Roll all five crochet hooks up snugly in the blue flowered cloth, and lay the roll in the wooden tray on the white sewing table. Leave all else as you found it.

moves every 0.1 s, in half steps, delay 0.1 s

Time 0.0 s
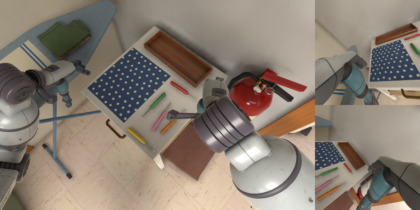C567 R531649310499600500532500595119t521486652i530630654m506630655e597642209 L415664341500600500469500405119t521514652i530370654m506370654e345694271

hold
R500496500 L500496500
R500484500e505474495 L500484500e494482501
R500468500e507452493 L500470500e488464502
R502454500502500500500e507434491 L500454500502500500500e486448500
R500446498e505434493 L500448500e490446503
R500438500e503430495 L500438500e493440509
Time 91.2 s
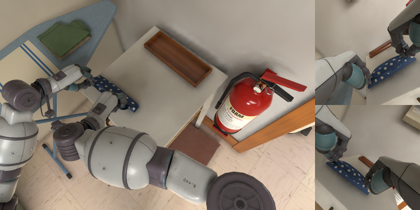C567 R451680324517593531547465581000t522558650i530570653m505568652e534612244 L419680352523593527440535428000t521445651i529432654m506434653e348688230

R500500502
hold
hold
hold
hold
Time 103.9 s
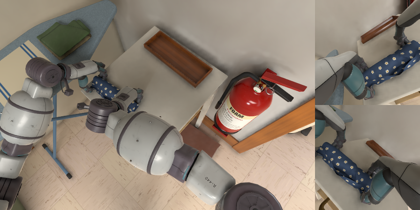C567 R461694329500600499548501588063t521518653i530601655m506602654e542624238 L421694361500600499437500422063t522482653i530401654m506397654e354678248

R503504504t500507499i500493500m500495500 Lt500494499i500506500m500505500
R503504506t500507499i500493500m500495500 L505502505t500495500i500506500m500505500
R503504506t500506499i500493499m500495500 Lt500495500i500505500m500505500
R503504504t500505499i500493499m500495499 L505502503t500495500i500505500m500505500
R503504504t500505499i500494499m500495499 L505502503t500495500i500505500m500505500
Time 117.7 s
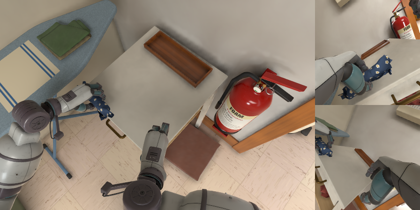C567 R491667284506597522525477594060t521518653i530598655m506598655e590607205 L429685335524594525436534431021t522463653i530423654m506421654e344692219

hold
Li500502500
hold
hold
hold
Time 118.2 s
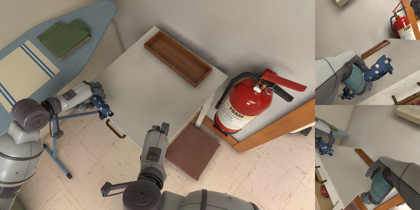C567 R491667284506597522525477594060t521518653i530598655m506598655e590607205 L429684335523594525436534431019t522462652i530424654m506422654e344691220

hold
hold
hold
hold
hold
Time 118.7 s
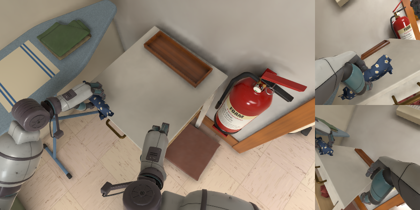C567 R491667284506597522525477594060t521518653i530598655m506598655e590607205 L429684335523594525436534431019t522462652i530424654m506422654e344691220

hold
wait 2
L520492511
L540482527
L560474542498502502500
L569470549e561490574
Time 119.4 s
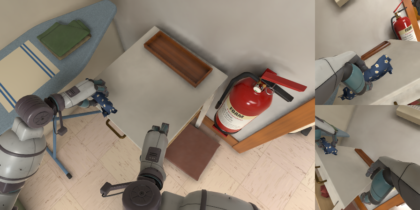C567 R491667284506597522525477594060t521518653i530598655m506598655e590607205 L434682339523594525436534431019t522462652i530424654m506422654e347691223

L578468552498502502500e571490577
L580470551
L578472554500500502500
L578478554500500502500
L581482557498500502500
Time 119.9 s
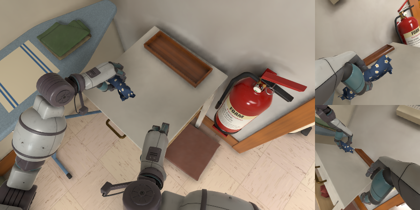C567 R491667284506597522525477594060t521518653i530598655m506598655e590607205 L453675352522595523435531431019t522462652i530424654m506422654e363688242

L585488559498502502500
L587492560498502502500
L589496560
L590498562500500502500
L588498562500500502500
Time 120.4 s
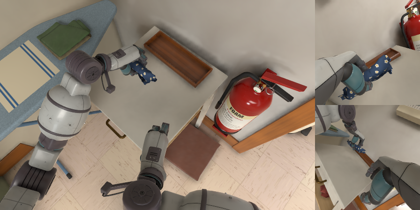C567 R491667284506597522525477594060t521518653i530598655m506598655e590607205 L472673365520596520433528431019t522462652i530424654m506422654e382681258

L588500562
L588500562500500502500
L588500562498502502500
L590498562
L588500562
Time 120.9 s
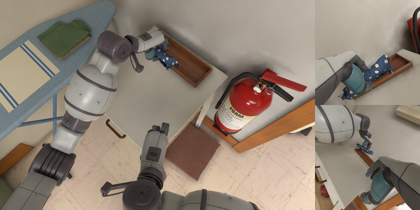C567 R491667284506597522525477594060t521518653i530598655m506598655e590607205 L496673383518597517432525432019t522462652i530424654m506422654e404669270

L585500559500500502500
L569498549
L553498535
L527502518
L509500509
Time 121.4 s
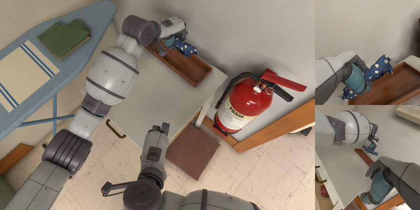C567 R491667284506597522525477594060t521518653i530598655m506598655e590607205 L514673395517597517431524432019t522462652i530424654m506422654e423653278

hold
hold
hold
hold
hold
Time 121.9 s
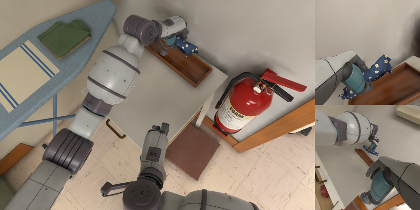C567 R491667284506597522525477594060t521518653i530598655m506598655e590607205 L514673395517597517431524432019t522462652i530424654m506422654e425652278

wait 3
L499518494505498503500
L498536488509494507500
L498554484512490510500
L498552486514490510500
L498548488509494507500
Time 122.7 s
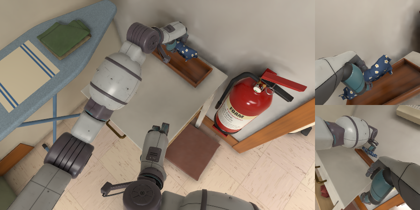C567 R491667284506597522525478594060t521518653i530598655m506598655e590607205 L513679394513597522433525430019t522462652i530424654m506422654e423658275

L499540492505498503500
L497530496
L498528498
L498524498
L500522500
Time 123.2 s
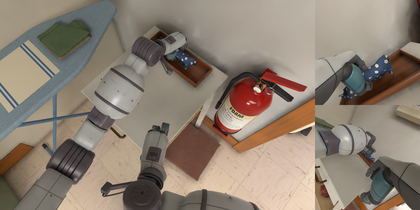C567 R491667284506597522525477594060t521518653i530598655m506598655e590607205 L513689392509596527434526430019t522462652i530424654m506422654e422663271

Lt500498500i500501500m500501500
Lt500501500i500497500m500498500
Lt499505501i500494500m500495500
Li500494500m500495500
Lt499505501
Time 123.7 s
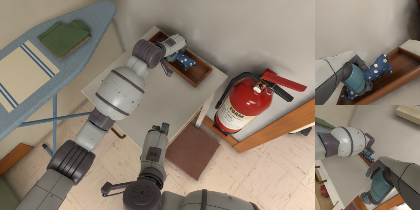C567 R491667284506597522525477594060t521518653i530598655m506598655e590607205 L513691392509596527434526430022t522463653i530421654m506420654e422664271

Lt500504500
Lt500507500i500497500m500498500
hold
Lt500506501
Lt500506501i500498500m500498500
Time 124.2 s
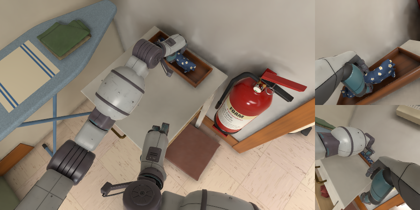C567 R491667284506597522525477594060t521518653i530598655m506598655e590607205 L513691392509596527434526430033t521469653i530415654m506415654e422664271

L500502500t500507501i500498500m500497500
L500502500
L500502500t501509500i500496500m500496500
L500502500t501509500
Lt501508500
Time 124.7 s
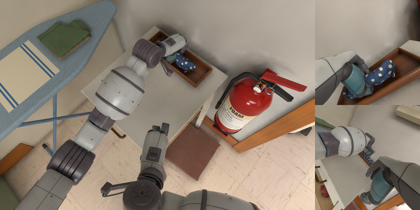C567 R491667284506597522525477594060t521518653i530598655m506598655e590607205 L513691392509596527434526430041t521473653i530412654m506412655e422664271

Lt501507500i500498500m500498500
L500502500t501507500i500498500m500497500
hold
Lt501506501
Li500499500
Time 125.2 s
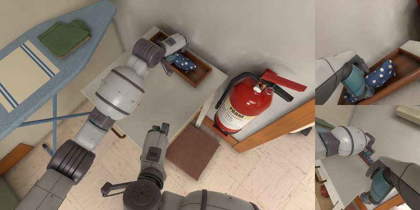C567 R491667284506597522525477594060t521518653i530598655m506598655e590607205 L513690392509596527434526430051t521479653i530408654m506407655e423664271

Lt501504501
hold
Lt500503501
L498498500t500504500i500499500m500499500
L498486500
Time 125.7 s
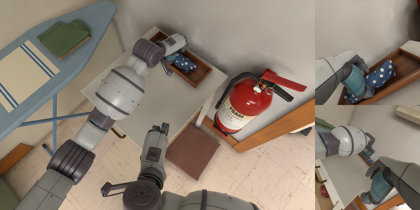C567 R491667284506597522525477594060t521518653i530598655m506598655e590607205 L513690392509596527434526430052t522479653i530407654m506407655e422664271

L500474500
L500466500t501500500
L500462500t500501500i500495500m500496500
L500456500t500499500
L493444493
